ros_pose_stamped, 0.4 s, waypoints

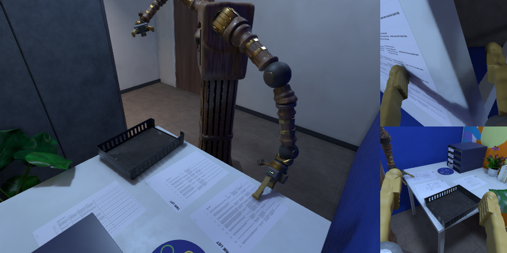R 461 -107 1237, -22 97 -7, 95 20 -22, 100. L -70 664 726, 50 39 -78, -62 -47 -63, 100. Camera 242 1191 1386, -4 -85 -53, -100 4 1
right_pose: {position: {x: 0.4612, y: -0.1073, z: 1.2370}, orientation: {x: -0.516, y: -0.517, z: -0.363, w: 0.579}}
right_gripper: {position: 0.1000}
left_pose: {position: {x: -0.0697, y: 0.6642, z: 0.7261}, orientation: {x: -0.845, y: 0.417, z: -0.147, w: 0.301}}
left_gripper: {position: 0.1000}

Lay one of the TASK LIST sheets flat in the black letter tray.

right_pose: {position: {x: 0.4609, y: -0.1066, z: 1.2371}, orientation: {x: -0.517, y: -0.517, z: -0.363, w: 0.578}}
left_pose: {position: {x: -0.1308, y: 0.6163, z: 0.7248}, orientation: {x: -0.846, y: 0.417, z: -0.145, w: 0.297}}
